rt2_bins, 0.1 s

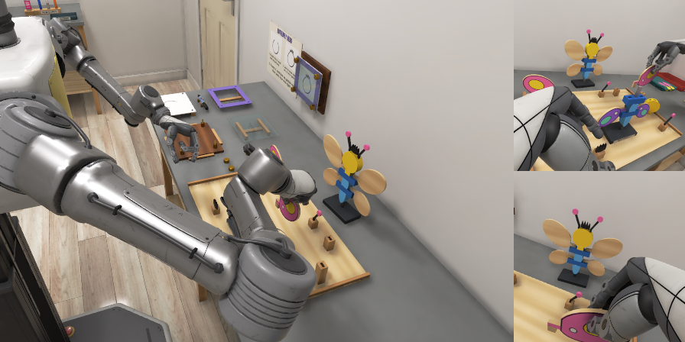R 595 -126 228, 7 32 -95, 100 -3 6, 1, tips 17 42 135, 27 59 136, 7 59 135, -11 47 60. L 402 206 180, -17 -75 -64, -98 22 0, 20, tips 14 -25 134, 16 -76 136, 7 -47 80, -11 -43 72. Base. Camera 192 -793 901, 33 72 -60, 92 -38 4

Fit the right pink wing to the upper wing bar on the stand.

0 114 137 136 124 128 127 255 128 128 128 128 128 128 128 128 128 128 128 128 128 128 128 128 128 128 206 128 128 128 128 128 128 128 128 128 128 128 128 128 128 128
